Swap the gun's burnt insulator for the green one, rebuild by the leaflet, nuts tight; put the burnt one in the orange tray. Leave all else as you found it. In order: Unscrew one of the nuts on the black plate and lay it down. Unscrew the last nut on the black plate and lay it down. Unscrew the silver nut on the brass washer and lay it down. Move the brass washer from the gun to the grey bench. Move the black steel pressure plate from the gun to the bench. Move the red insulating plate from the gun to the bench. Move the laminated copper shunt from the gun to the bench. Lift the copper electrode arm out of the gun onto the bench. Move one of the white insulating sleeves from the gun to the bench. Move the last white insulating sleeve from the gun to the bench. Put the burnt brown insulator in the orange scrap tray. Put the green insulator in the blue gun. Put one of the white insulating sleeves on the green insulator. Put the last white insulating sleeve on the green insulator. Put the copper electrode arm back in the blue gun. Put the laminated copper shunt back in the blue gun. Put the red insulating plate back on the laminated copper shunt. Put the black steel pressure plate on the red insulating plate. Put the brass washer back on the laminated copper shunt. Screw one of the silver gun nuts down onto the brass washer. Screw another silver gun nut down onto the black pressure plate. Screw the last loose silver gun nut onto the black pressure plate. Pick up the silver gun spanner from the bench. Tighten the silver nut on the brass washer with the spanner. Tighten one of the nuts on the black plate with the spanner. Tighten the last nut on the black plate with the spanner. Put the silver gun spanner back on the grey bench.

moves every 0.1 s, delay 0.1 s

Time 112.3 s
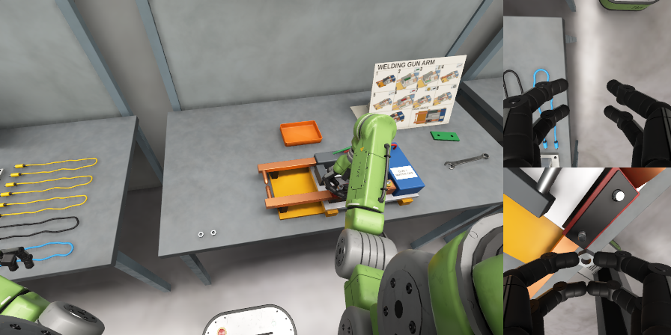C555 R564670345490599487575499434013t519485631i518514630m482507628r482492628e553626278 L358657279500600500515500401045t518531647i518470647m482470647r482530647e425617248 E491554

R433508490499511502500
R433509493499511502500
R433511490499511501500
R433511485500511501500
R434511481500511501500
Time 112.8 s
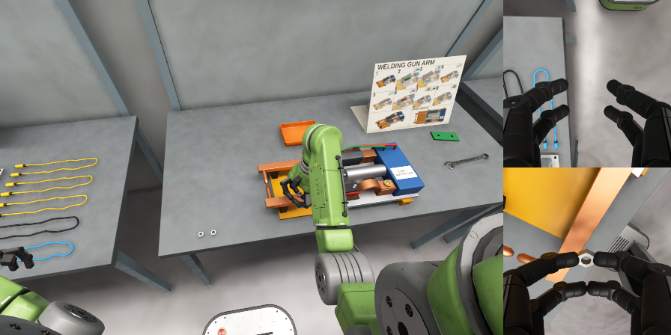C555 R529675340488599489562499421013t519485631i518514630m482507628r482492628e544635273 L358657279500600500515500401045t518531647i518470647m482470647r482530647e425617248 E491554

R435511479500511501500
R435512481500511501500t500504497i500495498
R435514484500511502500
R435516486500511502500
R436518486500511501500
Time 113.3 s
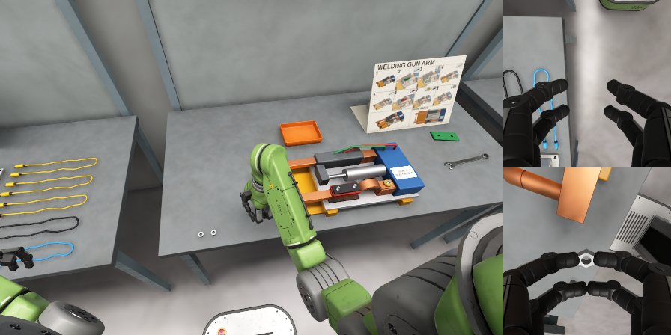C555 R496681332486599492546499411013t519485630i518514631m482507628r482492628e537643271 L358657279500600500515500401045t518531647i518470647m482470647r482530647e425617248 E491554

R436519486500511501500
R436520486500511502500
R436521486501511502500
R437520486501510502500
R439519486501510502500
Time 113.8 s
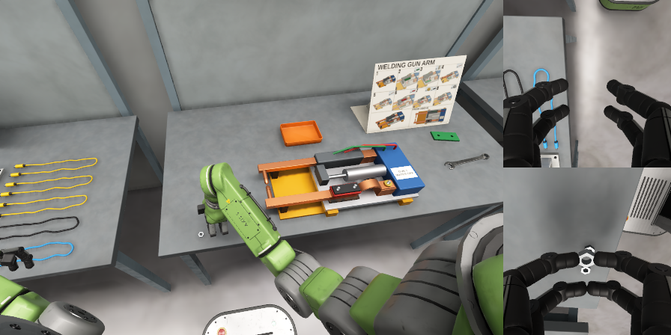C555 R463692326485599495528499404013t519486630i518514631m482507628r482492628e524641274 L358657279500600500515500401045t518531647i518470647m482470647r482530647e426617248 E491554

R444518487500510502500
R459518490500508501500
R474518494501505501500
R488519496
R497517498t500502499i500495498
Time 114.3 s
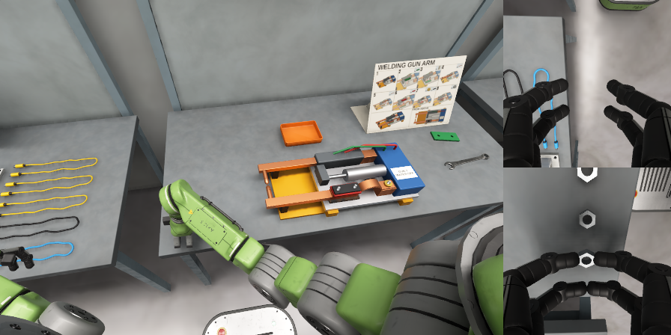C555 R442702321484599497516500401013t519486630i518514631m482507628r482492628e514637277 L359657279500600500515500401045t518531647i518470647m482470647r482530647e426617248 E491554

R501511499t500501500i500498500
Rt500499500i500501500m500501500r500499500
R500500499i500501500m500502500r500498500
Rt500498499i500502499m500503500r500497500
Rt500498499i500503499m500503500r500497500
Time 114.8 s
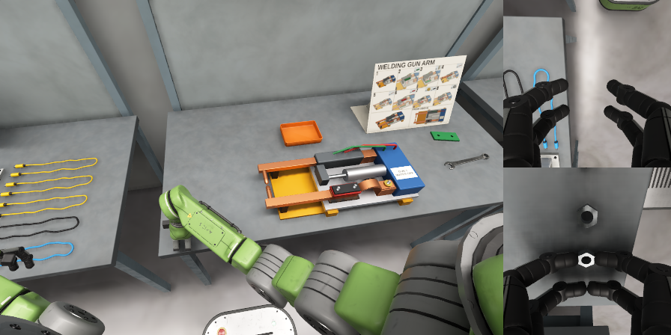C555 R441705321483599497516500401016t519484630i518515631m482508628r482491628e513637277 L358657279500600500515500401045t518531647i518470647m482470647r482530647e426617248 E491554

Rt500494501i500506500m500508501r500492501
Rt500496501m500510502r500492502
Rt500498501i500503500r500493502
Rm500505501r500496501
hold
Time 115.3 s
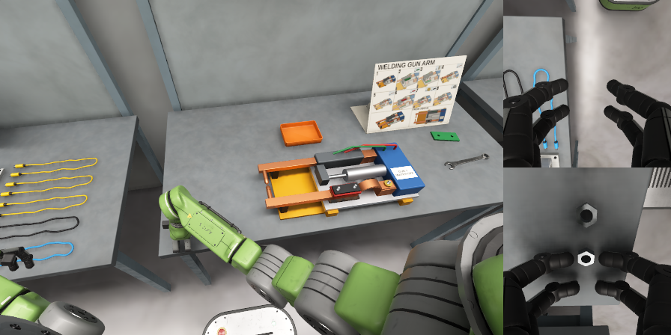C555 R441706321483599497516500401026t519479631i518521631m482518630r482482630e513637277 L358657279500600500515500401045t518531647i518470647m482470647r482530647e426617248 E491554

Rr500498501
hold
hold
Rm500501501
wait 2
R503489500
R509478502500502500500t500498500i500502500m500503500r500497500
R526473507500510500500t500496500i500504500m500505500r500495500
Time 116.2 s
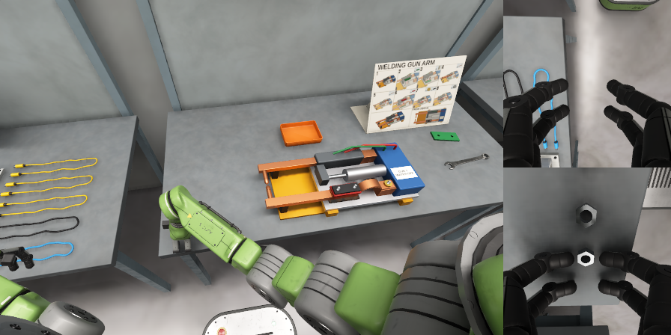C555 R441704321483599497516500401026t519479631i518521630m482520631r482480631e514637276 L359657279500600500515500401045t518531647i518470647m482470647r482530647e426617248 E491554

R544474511499518499500r500496500
R557477514499523499500
R561478516500525499500
R563480517500525498500
R563480517499526498500
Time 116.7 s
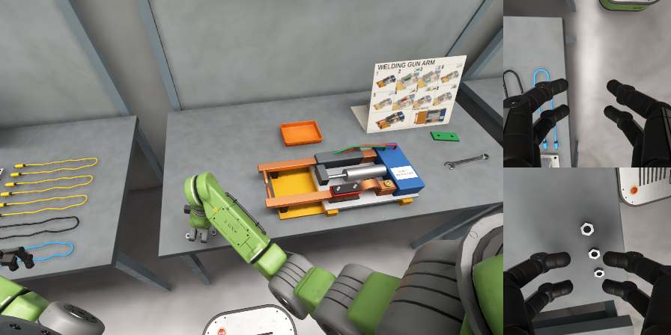C555 R465691328483599503481500402033t519475631i518525631m482525631r482475631e530644271 L358657279500600500515500401045t518531647i518470647m482470647r482530647e425616248 E491554

R563480517499526498500
R563481517499525498500
R563482517499525498500
R564484518499525498500
R563486524499525497500
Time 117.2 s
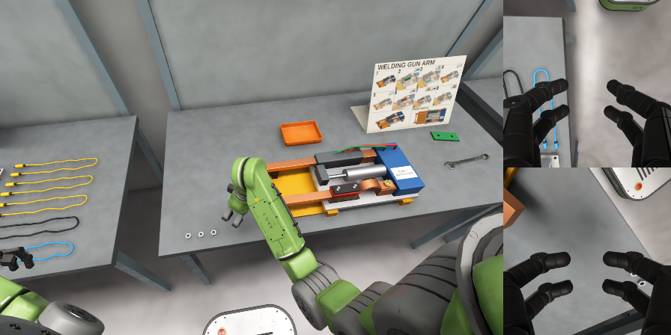C555 R494682336487599508445499417034t519475631i518525631m482525631r482475631e538645268 L358657279500600500515500401045t518531647i518470647m482470647r482530647e425617248 E491554

R562488531499525498500
R563489534499525498500
R566489532499525498500
R569489525499525498500
R571489518499525498500
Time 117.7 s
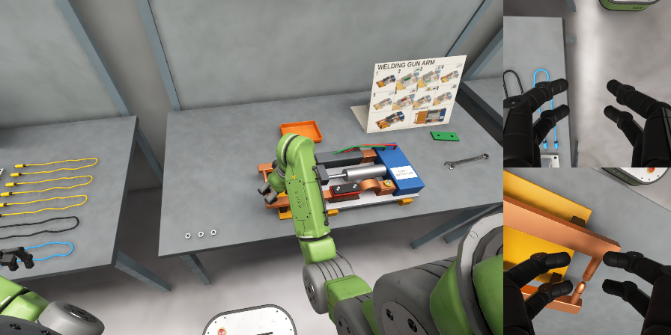C555 R525676350492599510415499448034t519475631i518525631m482525631r482475631e543643274 L358657279500600500515500401045t518531647i518470647m482470647r482530647e425617248 E491554

R571491508499525498500
R570491500499525499500
R569494495499525499500
R567495496499525499500
R566497502499526499500
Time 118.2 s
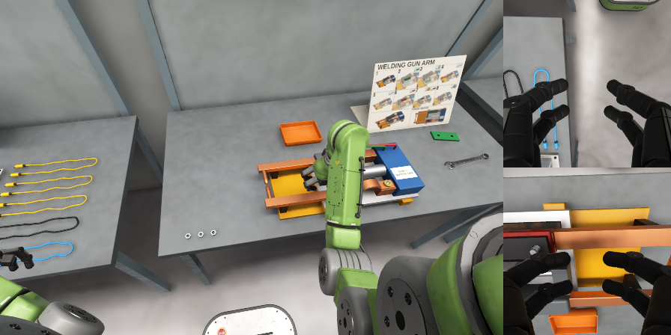C555 R560671354497599510401499489034t519475631i518525631m482525631r482475631e551640278 L358657279500600500515500401045t518531647i518470647m482470647r482530647e425617248 E491554

R567497509499525499500
R568498512499525499500
R568497512499525499500
R567497512499525499500
R567497511499525499500
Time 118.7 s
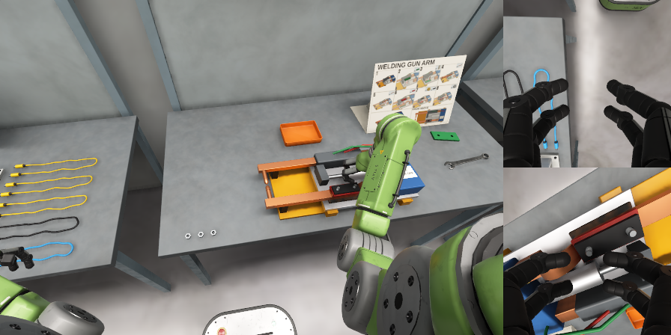C555 R597670359502600508407499537034t519475631i518525631m482525631r482475631e567634290 L358657279500600500515500401045t518531647i518470647m482470647r482530647e425617247 E491554

R564500511499524499500
R557505510500522499500
R537517506500514499500
R516527502
R503529499501501499500
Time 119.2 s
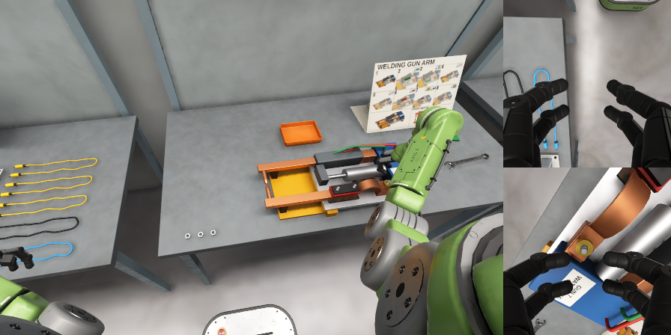C555 R623675364504600504424500565034t519475631i518525630m482525631r482475631e578626298 L358657279500600500515500401045t518531647i518470647m482470647r482530647e424617247 E491554

R500523499t500505500i500497500m500497500r500503500
R499513499t500507500i500495500m500495500r500505500
Ri500495500m500495500r500505500
Ri500495500m500495500r500504501
Rt500496500i500499500m500495500r500504501
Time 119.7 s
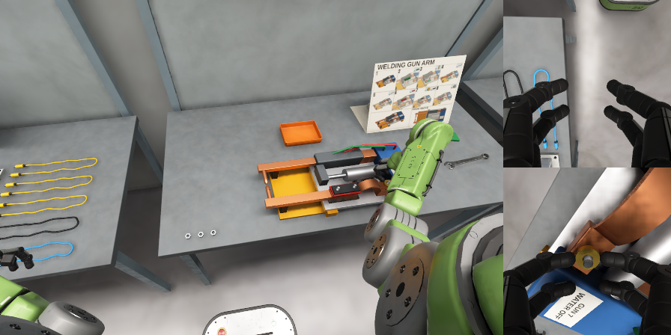C555 R624682364505600505425500566023t519482631i518521631m482521631r482480630e578628297 L358657279500600500515500401045t518531647i518470647m482470647r482530647e425617248 E491554

Ri500501500m500495500r500504501
Ri500501500m500495500r500504501
Rm500495500r500504501
Rm500495500r500504501
Rm500495500r500504501
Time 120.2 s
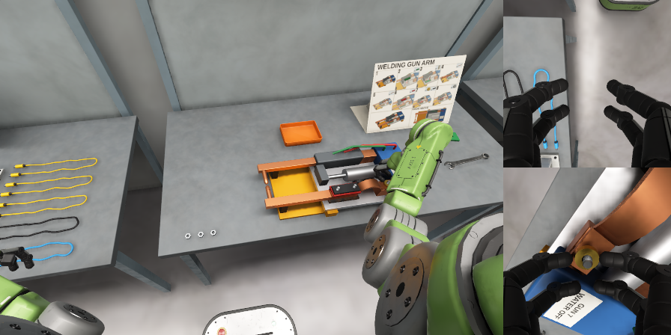C555 R624682364505600505425500566027t519477631i518521630m482513631r482486630e578628297 L358657279500600500515500401045t518531647i518470647m482470647r482530647e425617248 E491554

Rt500503500i500499500m500499500r500500501
Rt500506498i500495498m500496497r500503498
Rt500508497i500490496m500492495r500507496
Rt500508497i500488495m500490494r500509495
Ri500490496m500493496r500506497
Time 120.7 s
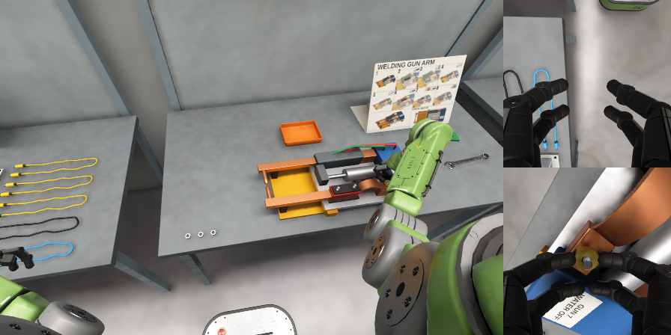C555 R623682364505600505425500566021t519482630i518519629m482508629r482491628e578628297 L358657279500600500515500401045t518531647i518470647m482470647r482530647e425617247 E491554

Rt500507497i500490496r500506498
hold
R500496499i500489496m500494498
R500492499
R500489499
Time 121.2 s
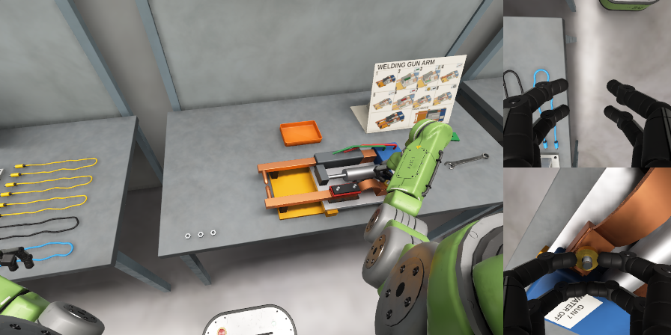C555 R623682364504600505425500566020t519482630i518518630m482505628r482493628e578628297 L358657279500600500515500401045t518531647i518470647m482470647r482530647e425617247 E491554

R500489499
R500488499
R499486499
R497480498500499500500
R492474497500498500500
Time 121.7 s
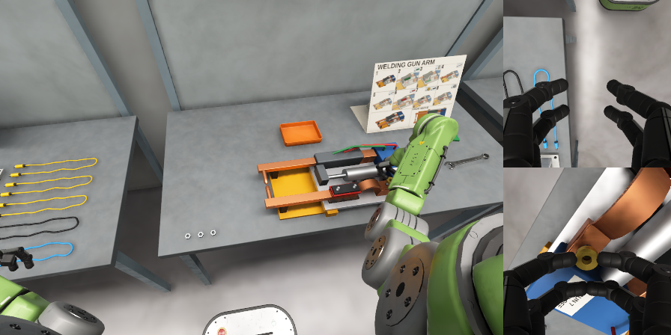C555 R623676364505600505425500566020t519482630i518518630m482505628r482493628e578627297 L358657279500600500515500401045t518531647i518470647m482470647r482530647e425617247 E491554

R475479494500491500500
R454490491499484500500
R439499488499478500500
R432501487500476501500
R430502485499476501500
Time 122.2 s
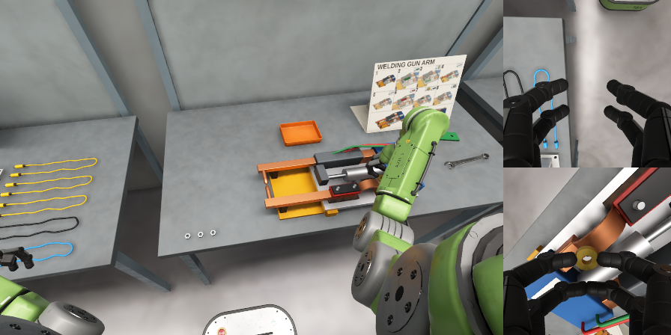C555 R604669360504600507411501546020t519482630i518518630m482505628r482493628e566634290 L358657279500600500515500401045t518531647i518470647m482470647r482530647e425617247 E491554

R431502486499476501500
R430503486499475501500
R430504486499475501500
R431504490499475501500
R432504495500475501500
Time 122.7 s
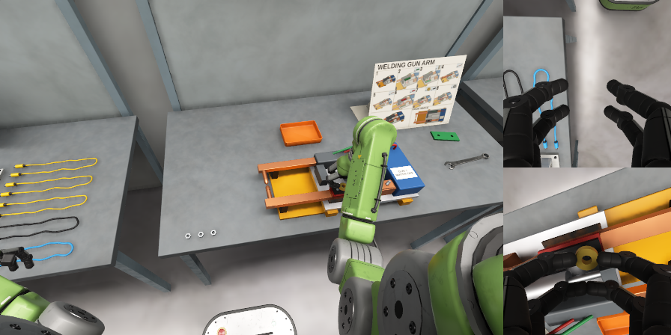C555 R572670354501600507400501509020t519482630i518518630m482505628r482493628e555639281 L358657279500600500515500401045t518531647i518470647m482470647r482530647e425617248 E491554

R431506497500476501500
R430508495499476501500
R430509487500476501500
R431510478500475501500
R433511471500475501500
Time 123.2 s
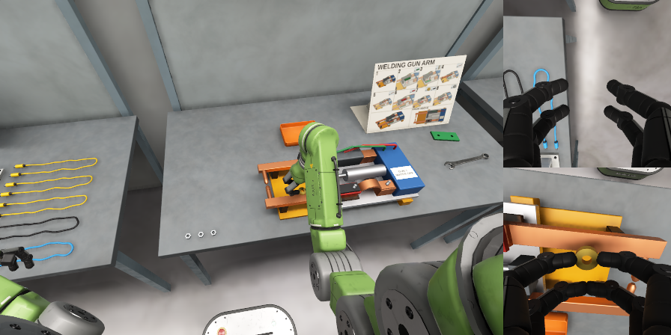C555 R537674351499600507405501467020t519482630i518518630m482505628r482493628e545641276 L358657279500600500515500401045t518531647i518470647m482470647r482530647e425617247 E491554

R434510471500475501500
R434510474500476501500
R433511479499476502500
R434513483499475502500
R434515483500475501500
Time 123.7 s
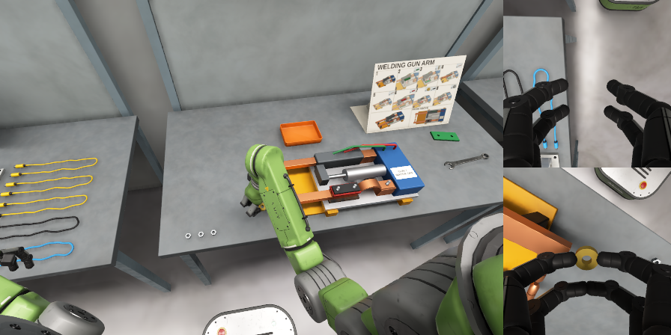C555 R499680338496600505431500428020t519482630i518518630m482505628r482493628e536643272 L358657279500600500515500401045t518531647i518470647m482470647r482530647e425617248 E491554

R434516482500475501500
R434517481500475501500e475491506 Le500501500
R435517481500475502500e473491507
R435518480500475502500
R436519481500475502500
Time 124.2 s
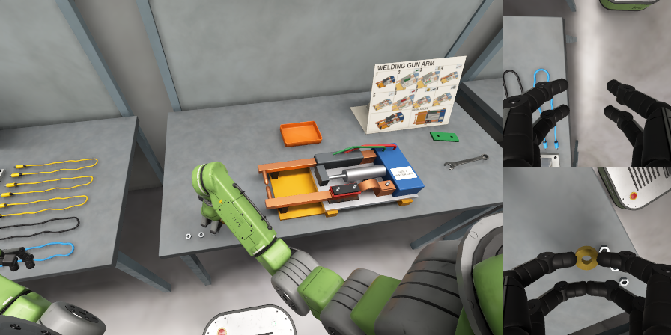C555 R466689329495600502468500405020t519482630i518518630m482505628r482493628e522639275 L358658279500600500515500401045t518531647i518470647m482470647r482530647e426618248 E491554

R435517482500475502500
R438517482500476502500
R442516483501478502500
R456516486501483502500
R472516491500489502500
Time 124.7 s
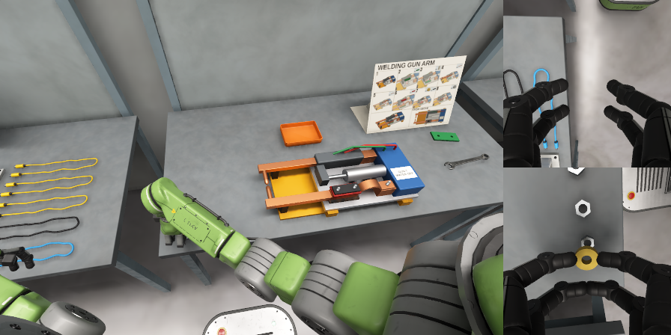C555 R435699321494600499509500400019t519482630i518518630m482505628r482493628e502629280 L359658279500600500515500401045t518531647i518470647m482470647r482530647e426617247 E491554

R488518495500495502500
R496518498t500505498i501491496m500495497r500505498
R501512498t500502499i500496499m500498499r500502499
R501504499t500499500i500501500m500501500r500499500
hold
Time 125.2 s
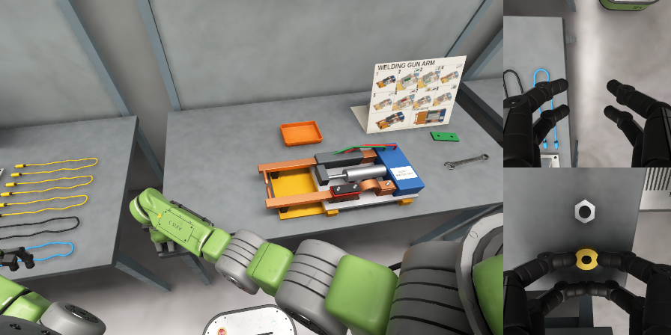C555 R430706319493600498515500401020t519482630i518518630m482505629r482493628e498626281 L359658279500600500515500401045t518531647i518470647m482470647r482530647e426617248 E491554

Rt500498500i500502500m500502500r500498500
Ri500502500m500502500r500498500
Rt500495499i500505499m500506500r500494500
Rt500492500i500511500m500516501r500486501
Rt499495500i500508500m500516501r500486501
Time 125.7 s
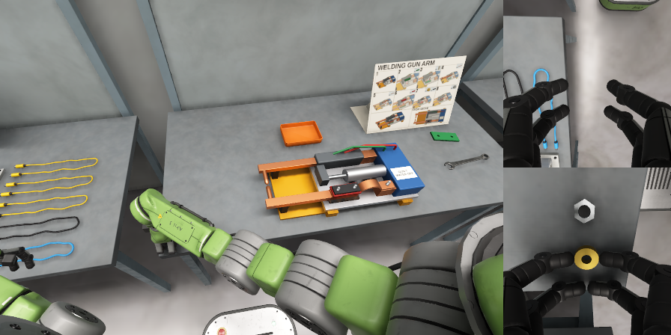C555 R430707319493600499515500401029t519477630i518523630m482510629r482488629e499626281 L359658279500600500515500401045t518531647i518470647m482470647r482530647e426617248 E491554

Rt499499500i500503500m500512501r500490501
Rt500501501r500495501
Ri500499501m500502501
hold
Rt500501500
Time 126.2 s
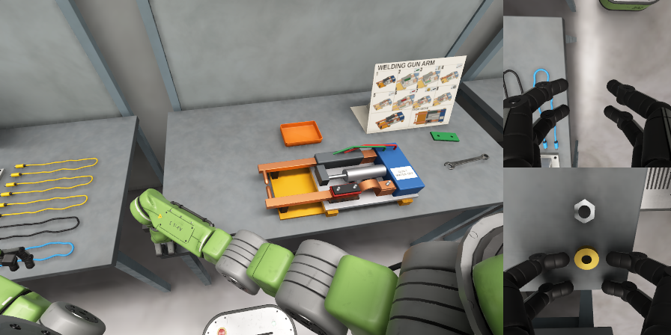C555 R430706319493600499515500401037t519475631i518527631m482525631r482475630e499626281 L359658279500600500515500401045t518531647i518470647m482470647r482530647e426617248 E491554

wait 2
R503489500
R508479501t500497500i500503500m500503500r500497500
R525474505500500500500i500502500
R544476509500500499500i500500499
R559479512i500499500
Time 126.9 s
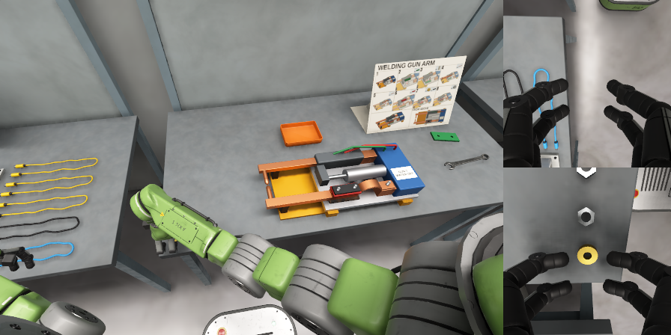C555 R436699321493600499515500401041t519473631i518529631m482527631r482473630e508632278 L359658279500600500515500401045t518531647i518470647m482470647r482530647e426617248 E491554

R563481513500500498500
R565483514
R564482515
R564483514
R564483514500500498500
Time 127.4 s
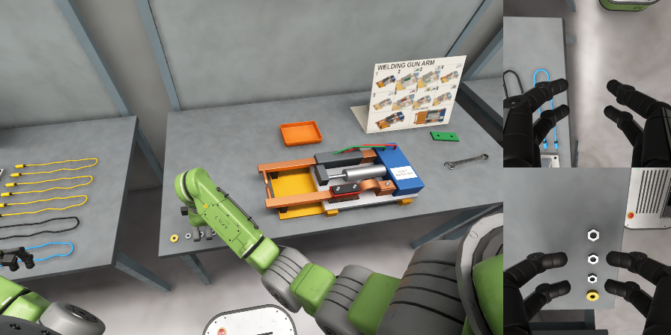C555 R464690327493600499516501401040t519472631i518528631m482528631r482472630e523639275 L358658279500600500515500401045t518531647i518470647m482470647r482530647e425617248 E491554

R565483514500500497500
R565483514
R565485514
R566487515500500498500
R566488515
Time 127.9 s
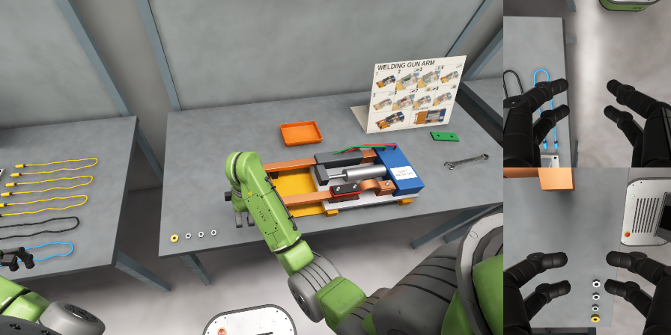C555 R496682335495600500516501401040t519472631i518528631m482528631r482472630e536641271 L358658279500600500515500401045t518531647i518470647m482470647r482530647e425617248 E491554

R566489515500500498500
R566490519
R566490523500500498500
R567490522500500497500
R567490517
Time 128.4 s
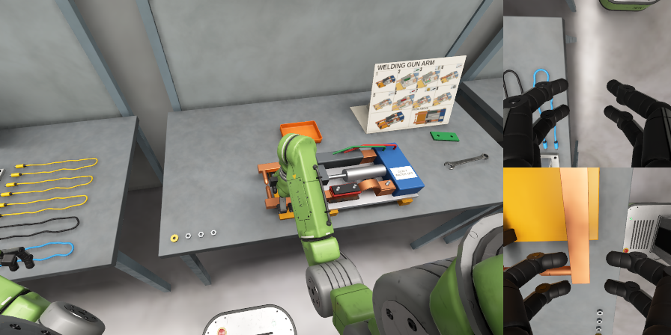C555 R529676344496600500516500401040t519472631i518528631m482528631r482472630e544637272 L358658279500600500515500401045t518531647i518470647m482470647r482530647e425617248 E491554

R567490510
R568490506
R567491507500500498500
R565493510
R557497511500500498500
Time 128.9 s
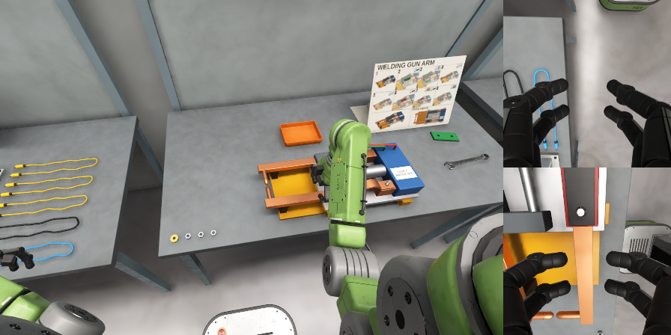C555 R565671351498600499516500401040t519472631i518528631m482528631r482472630e554631280 L358658279500600500515500401045t518531647i518470647m482470647r482530647e425617248 E491554

R545502510
R528511506
R514519502
R505522499501500499500
R501520499t500503500i500497500m500497500r500503500
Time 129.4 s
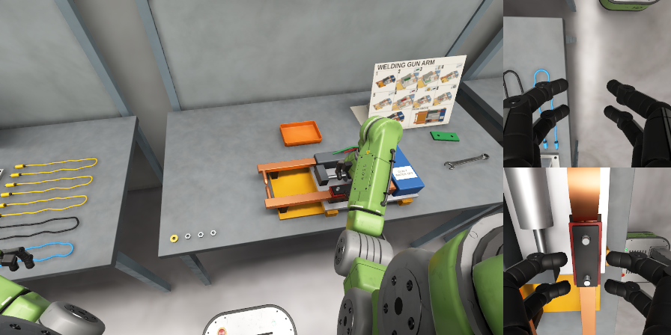C555 R581676354499600499516499401040t519472631i518528631m482528631r482472630e558632283 L358657279500600500515500401045t518531647i518470647m482470647r482530647e425617247 E491554

R500513499t500509500i500491500m500491500r500508500
Rt500501499i500498499m500498499r500502499
Rt500504498i500493497m500493497r500507497
Rt500508496i500487493m500487493r500513494
Rt500512494i500481490m500481490r500518491
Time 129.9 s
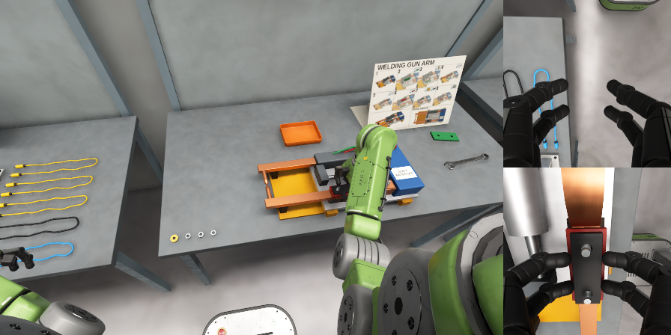C555 R581681354500600500516500401029t519477629i518522629m482522630r482478629e558634283 L358658279500600500515500401045t518531647i518470647m482470647r482530647e425617248 E491554

Rt500510495i500484491m500483491
Ri500484492m500484492
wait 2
R500493499
R500487499
R500483499
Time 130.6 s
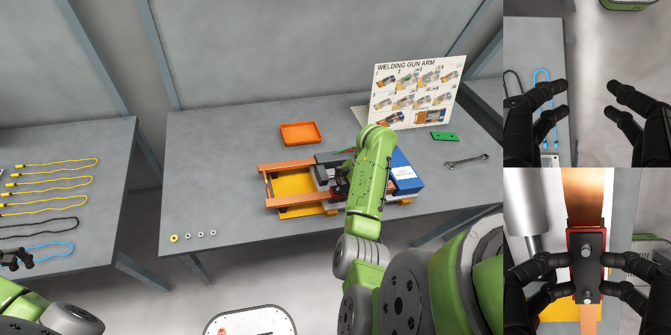C555 R581679354500600500516500401027t519479629i518521629m482521629r482479629e558633283 L358657279500600500515500401045t518531647i518470647m482470647r482530647e425617247 E491554

R499482499
R492479498
R481479497
R462488496
R444499495
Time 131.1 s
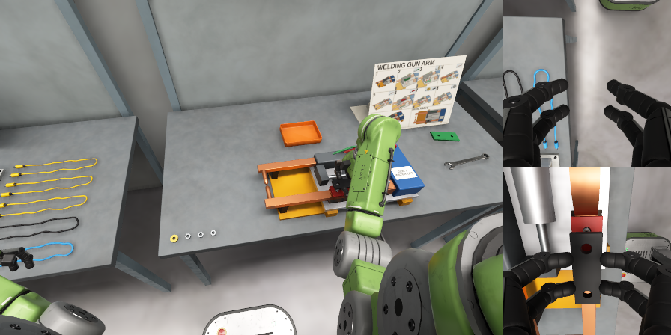C555 R578671354500600500516500401027t519479629i518521629m482521629r482479629e557630283 L358657279500600500515500401045t518531647i518470647m482470647r482530647e425617247 E491554

R433506494
R431508493
R431509493
R431510493
R431510494
